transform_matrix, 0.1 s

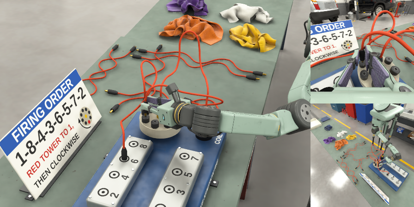R 651 536 167, 87 -39 -31, -42 -91 -3, 15. Base. Camera 174 1500 911, 35 -75 -57, -90 -43 0
matrix: 0.270 -0.419 0.867 0.651 -0.155 -0.908 -0.390 0.536 0.950 -0.030 -0.310 0.167; gripper: 0.015
base: 0.000 0.000 0.000

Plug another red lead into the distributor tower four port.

matrix: 0.271 -0.418 0.867 0.651 -0.155 -0.908 -0.389 0.536 0.950 -0.029 -0.311 0.160; gripper: 0.000
